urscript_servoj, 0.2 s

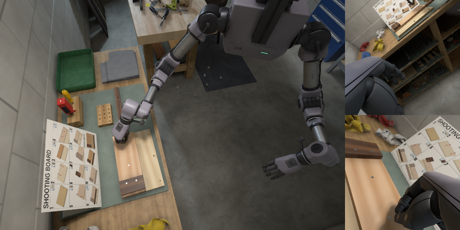R joints 9 33 83 18 -59 24, 521 -537 113, 0 0 -100, 91 -42 0, 0, tips 15 41 124, 21 53 124, 5 55 125, -12 43 56, -28 40 51. L joints 15 26 85 -121 84 117, 488 250 161, 0 0 -100, -47 88 0, 88, tips 15 5 124, 25 -98 126, 5 -98 125, -15 -99 122, -38 -94 107. Torso joints 779. Base. Camera 856 -208 1109, -49 -10 -87, -24 97 2
servoj([0.1629, 0.5709, 1.4415, 0.3096, -1.0258, 0.4274]) # right
rq_move(255) # right
set_thumb([0.015, 0.041, 0.124]) # right
set_index([0.021, 0.053, 0.124]) # right
set_middle([0.005, 0.055, 0.125]) # right
set_ring([-0.012, 0.043, 0.056]) # right
set_little([-0.028, 0.040, 0.051]) # right
servoj([0.2623, 0.4624, 1.4862, -2.1094, 1.4631, 2.0430]) # left
rq_move(21) # left
set_thumb([0.015, 0.005, 0.124]) # left
set_index([0.025, -0.098, 0.126]) # left
set_middle([0.005, -0.098, 0.125]) # left
set_ring([-0.015, -0.099, 0.122]) # left
set_little([-0.038, -0.094, 0.107]) # left
set_torso([0.779])
set_base([0.000, 0.000, 0.0000])

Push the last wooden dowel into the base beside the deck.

servoj([0.2357, 0.4588, 1.4230, 0.2477, -1.0573, 0.3352]) # right
set_thumb([0.016, 0.049, 0.122]) # right
set_index([0.021, 0.051, 0.123]) # right
set_middle([0.005, 0.050, 0.123]) # right
set_ring([-0.012, 0.042, 0.056]) # right
set_little([-0.027, 0.040, 0.051]) # right
servoj([0.2629, 0.4633, 1.4850, -2.1077, 1.4630, 2.0424]) # left
set_thumb([0.015, 0.004, 0.125]) # left
set_middle([0.005, -0.098, 0.126]) # left
set_little([-0.039, -0.096, 0.106]) # left
set_base([0.000, 0.000, -0.0001])
